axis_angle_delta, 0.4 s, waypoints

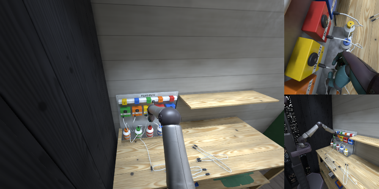R 785 -8 247, 56 53 -64, 0 -77 -64, 13, tips 17 27 106, 17 67 108, 6 43 77, -10 40 66, -21 39 59. Base. Camera 35 142 924, 87 -11 -47, -13 -99 0

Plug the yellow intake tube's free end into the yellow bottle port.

position: -11.0 -0.8 1.1; rotation: -0.16 0.23 0.96 23.6; gripper: 1.4; thumb: 0.0 0.0 0.0; index: 0.0 0.0 0.0; middle: 0.0 0.0 -0.2; ring: 0.0 0.0 0.1; little: 0.1 0.0 0.0
base: 0.0 0.0 0.0
